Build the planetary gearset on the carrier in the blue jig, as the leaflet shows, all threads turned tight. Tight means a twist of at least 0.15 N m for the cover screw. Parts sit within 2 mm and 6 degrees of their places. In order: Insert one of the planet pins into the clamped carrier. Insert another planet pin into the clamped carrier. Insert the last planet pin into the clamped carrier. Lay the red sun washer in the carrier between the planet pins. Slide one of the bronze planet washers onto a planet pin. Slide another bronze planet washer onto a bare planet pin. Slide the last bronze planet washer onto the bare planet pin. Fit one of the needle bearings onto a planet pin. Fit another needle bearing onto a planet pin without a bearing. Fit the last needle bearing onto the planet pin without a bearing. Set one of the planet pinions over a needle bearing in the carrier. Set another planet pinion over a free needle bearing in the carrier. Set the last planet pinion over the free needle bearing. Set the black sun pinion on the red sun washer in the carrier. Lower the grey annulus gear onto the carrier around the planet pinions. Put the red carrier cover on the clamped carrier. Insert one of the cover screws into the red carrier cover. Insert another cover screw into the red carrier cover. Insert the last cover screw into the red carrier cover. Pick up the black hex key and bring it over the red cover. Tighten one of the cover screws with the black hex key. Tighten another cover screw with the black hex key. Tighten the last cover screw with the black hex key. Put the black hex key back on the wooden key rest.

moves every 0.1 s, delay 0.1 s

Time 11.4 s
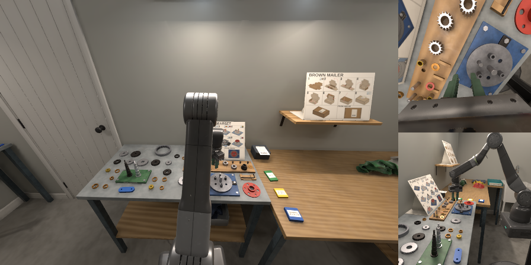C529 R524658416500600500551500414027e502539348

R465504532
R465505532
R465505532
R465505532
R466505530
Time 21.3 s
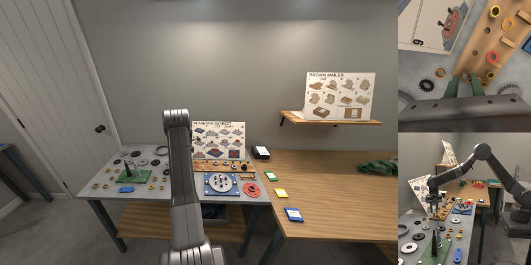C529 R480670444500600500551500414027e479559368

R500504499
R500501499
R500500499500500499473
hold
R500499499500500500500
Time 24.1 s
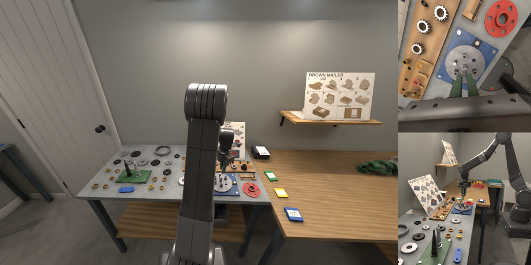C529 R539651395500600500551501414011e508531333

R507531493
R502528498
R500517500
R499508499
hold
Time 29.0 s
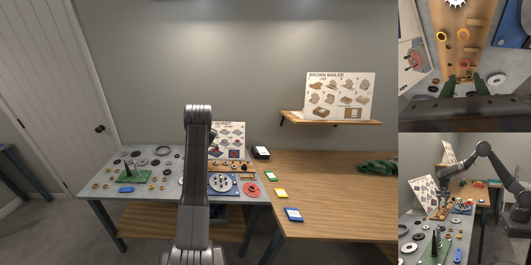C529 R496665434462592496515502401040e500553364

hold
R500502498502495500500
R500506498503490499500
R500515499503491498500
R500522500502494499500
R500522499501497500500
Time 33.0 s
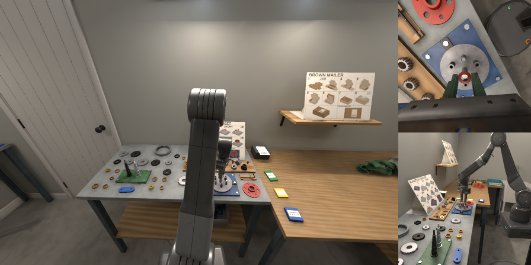C529 R534662397500600500449500414029e507535341

hold
R499501499
R499503499
R499504499
R500505499
R500505499
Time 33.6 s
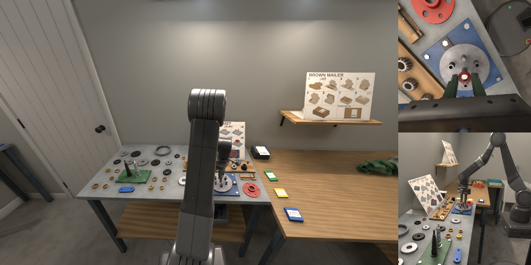C529 R534664397500600500449500414029e507536342

R499505499
R499505499
R500505499
R500504499
R499504499
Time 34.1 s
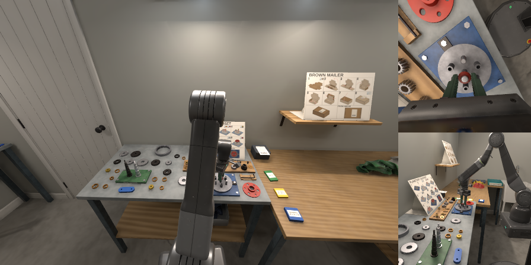C529 R534667397500600500449500414029e507537344

R499505499
R500505499
R500505499
R499505499
R499505499
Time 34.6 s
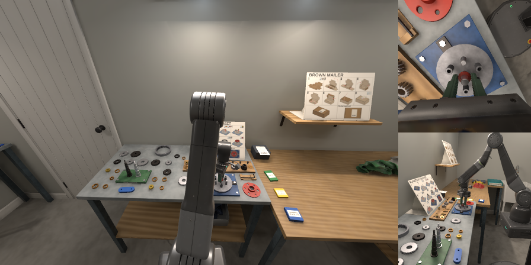C529 R534670397500600500449500414029e508538346

R500505499
R500505499
R499505499
R499505499
R500504499500500500510
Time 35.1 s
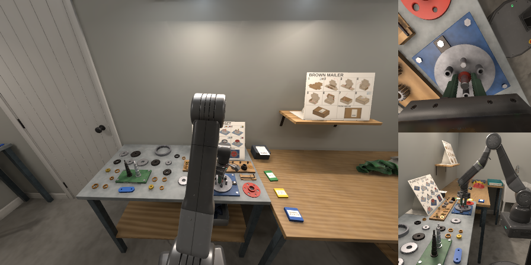C529 R534673397500600500449500414029e508540348

R500502499500500500506
hold
hold
hold
hold
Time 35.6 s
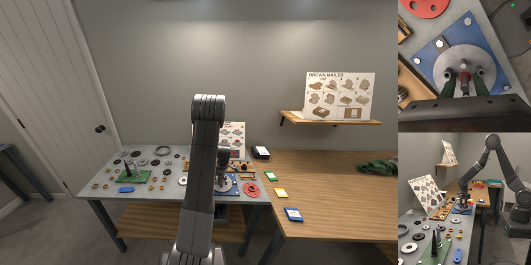C529 R534674397500600500449500414035e508541349

hold
hold
R499484499
R499468500501499500500
R495461507501496500500
R490466518500493500500
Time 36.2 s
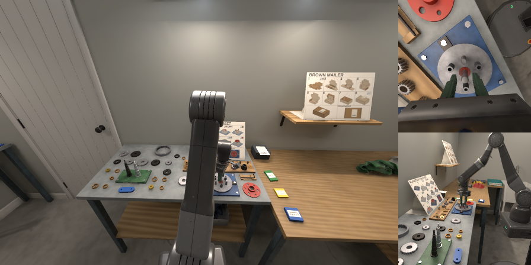C529 R534666397500600501450500413035e507537345

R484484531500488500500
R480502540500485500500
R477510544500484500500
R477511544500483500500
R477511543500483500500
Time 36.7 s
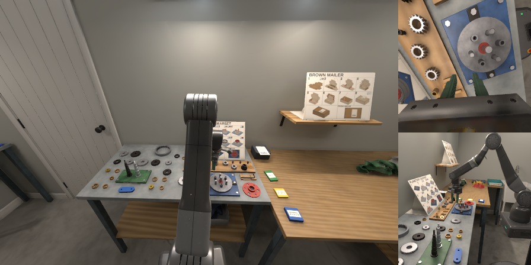C529 R524662417500600500474500404035e502540350

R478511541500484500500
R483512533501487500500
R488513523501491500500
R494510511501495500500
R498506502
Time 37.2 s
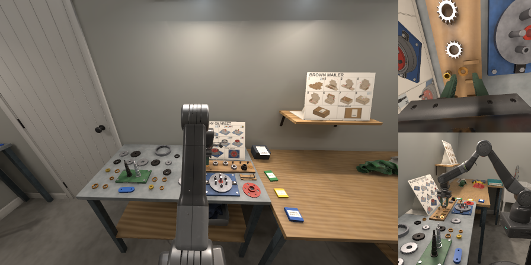C529 R515669435500600500498500400035e497552363

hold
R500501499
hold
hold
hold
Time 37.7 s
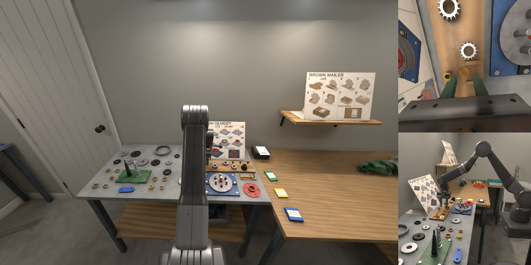C529 R515671435500600500498500400035e497554365

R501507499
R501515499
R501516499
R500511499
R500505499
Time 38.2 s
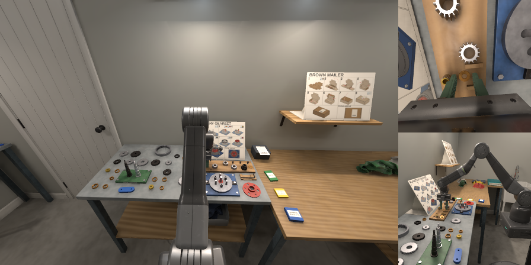C529 R515676435500600500498500400035e497556367

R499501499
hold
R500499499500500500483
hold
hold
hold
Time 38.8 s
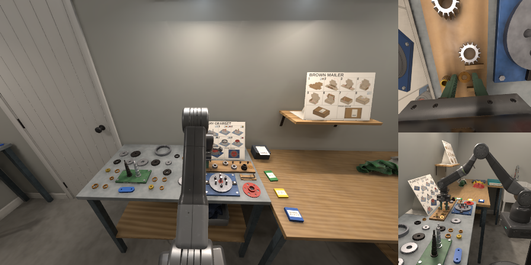C529 R515677435500600500498500400027e497557368

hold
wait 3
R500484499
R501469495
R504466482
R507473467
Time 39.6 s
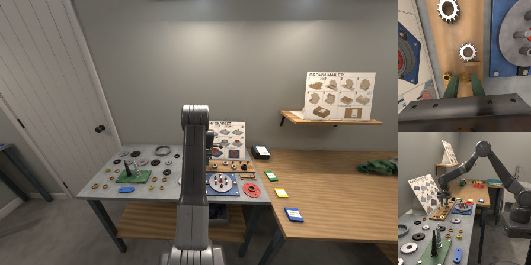C529 R516669433500600501498501400027e497553364

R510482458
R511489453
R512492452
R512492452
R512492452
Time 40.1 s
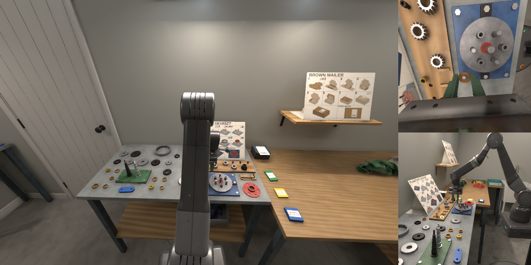C529 R522661407500600501498501400027e501537345

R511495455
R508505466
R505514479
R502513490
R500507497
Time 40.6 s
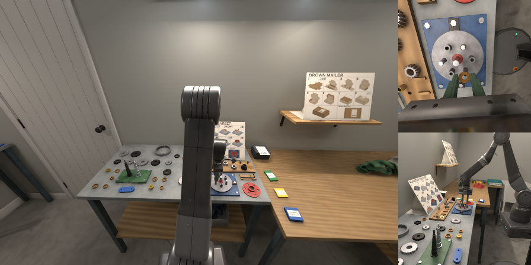C529 R526663392500600500498500400027e502533338

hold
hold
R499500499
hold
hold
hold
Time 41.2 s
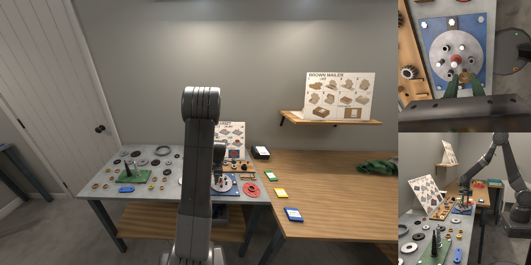C529 R526665392500600500498500400027e503533339

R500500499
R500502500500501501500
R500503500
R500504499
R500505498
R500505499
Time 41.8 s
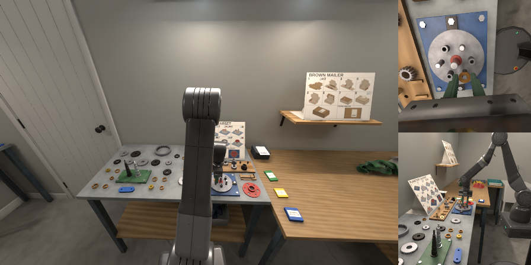C529 R526667392499600500497500400027e503535341

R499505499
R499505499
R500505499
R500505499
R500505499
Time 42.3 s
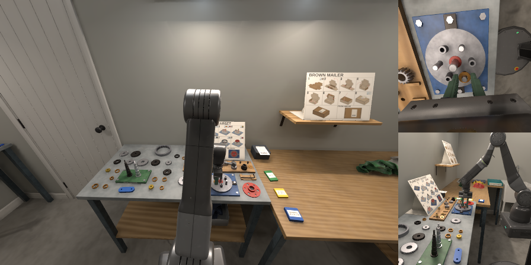C529 R526670392499600500497500400027e503536343

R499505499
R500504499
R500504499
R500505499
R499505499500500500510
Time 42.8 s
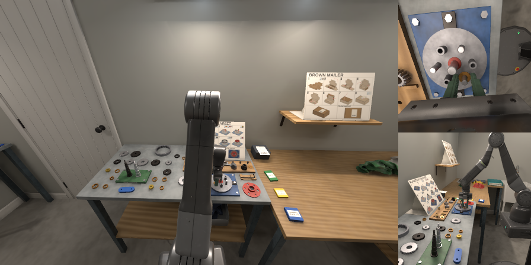C529 R526673392499600500497500400027e504537345

R499504499500500500505
hold
hold
hold
hold
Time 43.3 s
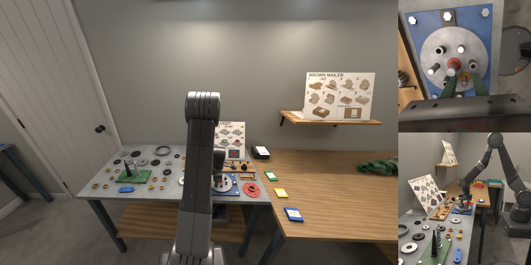C529 R526674392499600500497500400032e504538346

R500499499
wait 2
R500483499
R499467500500499499500
R493461504500494497500
R485464510499488496511
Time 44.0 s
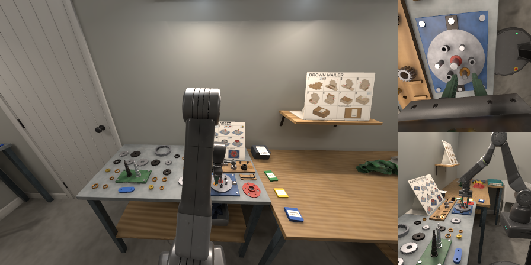C529 R526665393500600500499500400032e503535341

R477479516499482493500
R471495520498477491500
R469502522497475491500
R469503522497474491500
R469503521496474490500
